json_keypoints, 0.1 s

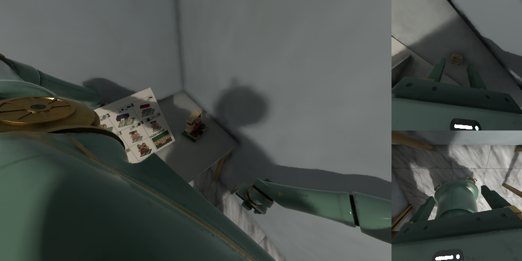R 321 -69 708, 0 0 -100, 0 -100 0, 110. L 156 684 812, -1 1 -100, 96 29 0, 52. Base. Head 40 54. Camera 113 47 1389, 44 37 -81, 64 -77 0
{"right": {"points": [321.7, -69.5, 828.4, 321.4, -4.3, 708.5, 321.3, -134.3, 708.4]}, "left": {"points": [156.8, 682.7, 931.9, 190.4, 694.2, 811.7, 121.7, 673.2, 812.0]}, "base": [0.0, 0.0, 0.000], "head": [0.699, 0.951]}

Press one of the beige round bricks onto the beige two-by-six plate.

{"right": {"points": [321.9, -69.6, 828.3, 321.5, -4.5, 708.4, 321.5, -134.5, 708.2]}, "left": {"points": [159.4, 675.7, 926.1, 189.0, 696.4, 806.2, 122.6, 669.0, 806.6]}, "base": [0.1, 0.0, 0.000], "head": [0.698, 0.951]}
